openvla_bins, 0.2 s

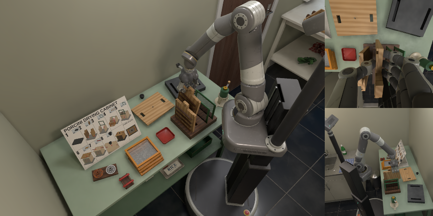R 149 -121 1490, -1 57 82, 80 -49 35, 10, tips 0 -18 175, 30 16 178, 0 15 178, -30 15 178. Base. Camera 1357, -1 -64 -77

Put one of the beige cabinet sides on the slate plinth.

111 99 130 139 117 141 0 128 128 128 128 128 128 128 128 128 128 128 128 128 128 128
